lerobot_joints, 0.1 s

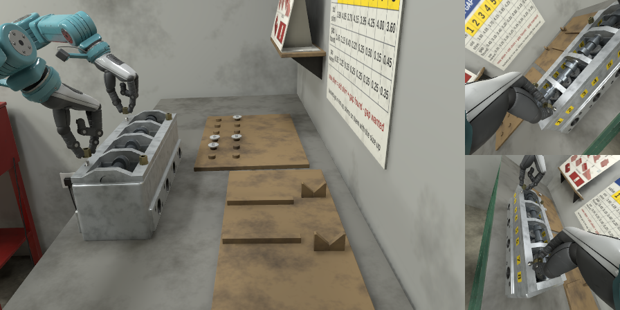R joints 131 39 -100 114 92 -57 37, 498 -71 166, 0 0 -100, 74 67 0, 2, tips 15 35 124, 16 59 125, 7 44 63. L joints 139 56 -111 114 88 -62 42, 536 221 166, 0 0 -100, -95 31 0, 2, tips 16 -35 124, 16 -59 125, 7 -45 62. Torso joints 206. Base. Camera 702 -809 430, 9 92 -38, 99 -12 -4
{"right_j1.pos": 131.2, "right_j2.pos": 39.3, "right_j3.pos": -100.5, "right_j4.pos": 114.4, "right_j5.pos": 91.6, "right_j6.pos": -57.4, "right_j7.pos": 37.2, "right_grip.pos": 2, "right_thumb_x.pos": 15.3, "right_thumb_y.pos": 35.2, "right_thumb_z.pos": 124.1, "right_index_x.pos": 15.7, "right_index_y.pos": 59.4, "right_index_z.pos": 125.1, "right_middle_x.pos": 6.7, "right_middle_y.pos": 44.2, "right_middle_z.pos": 63.2, "left_j1.pos": 138.7, "left_j2.pos": 56.5, "left_j3.pos": -110.9, "left_j4.pos": 114.0, "left_j5.pos": 87.9, "left_j6.pos": -62.3, "left_j7.pos": 41.7, "left_grip.pos": 2, "left_thumb_x.pos": 15.8, "left_thumb_y.pos": -34.7, "left_thumb_z.pos": 124.1, "left_index_x.pos": 15.7, "left_index_y.pos": -58.8, "left_index_z.pos": 125.4, "left_middle_x.pos": 6.6, "left_middle_y.pos": -45.1, "left_middle_z.pos": 62.5, "t1.pos": 205.5, "forward.pos": 0.0, "left.pos": 0.0, "turn_left.pos": 0.0}

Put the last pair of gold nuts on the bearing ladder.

{"right_j1.pos": 130.9, "right_j2.pos": 39.0, "right_j3.pos": -101.3, "right_j4.pos": 115.5, "right_j5.pos": 90.1, "right_j6.pos": -56.5, "right_j7.pos": 38.9, "right_grip.pos": 0, "right_thumb_x.pos": 16.1, "right_thumb_y.pos": 44.8, "right_thumb_z.pos": 121.3, "right_index_x.pos": 16.6, "right_index_y.pos": 51.3, "right_index_z.pos": 122.5, "right_middle_x.pos": 6.6, "right_middle_y.pos": 44.2, "right_middle_z.pos": 63.1, "left_j1.pos": 139.3, "left_j2.pos": 56.2, "left_j3.pos": -113.0, "left_j4.pos": 114.9, "left_j5.pos": 86.9, "left_j6.pos": -60.7, "left_j7.pos": 42.9, "left_grip.pos": 0, "left_thumb_x.pos": 17.2, "left_thumb_y.pos": -44.8, "left_thumb_z.pos": 121.0, "left_index_x.pos": 17.6, "left_index_y.pos": -48.6, "left_index_z.pos": 122.3, "left_middle_x.pos": 6.6, "left_middle_y.pos": -44.5, "left_middle_z.pos": 63.1, "t1.pos": 205.2, "forward.pos": 0.2, "left.pos": 0.1, "turn_left.pos": 0.0}
